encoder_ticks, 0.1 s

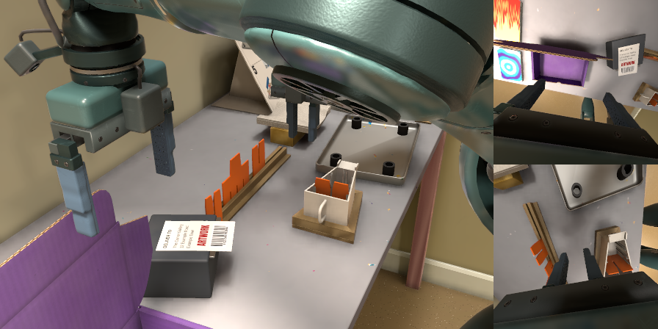R joints 101 42 -106 105 -84 80 -28, 450 -172 129, 0 0 -100, -100 1 0, 30. L joints -28 129 33 101 123 -83 29, 429 331 288, 0 0 -100, 0 -100 0, 110. Torso joints 372. Base. Camera 110 656 555, 43 -76 -48, -88 -47 -4
3196,2522,843,3239,1090,2958,1730,30,1733,3517,2425,3195,3452,1101,2380,110,372,0,0,2048

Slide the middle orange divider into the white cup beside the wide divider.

3192,2514,844,3219,1090,2958,1717,30,1732,3517,2425,3194,3452,1101,2380,110,372,0,0,2048
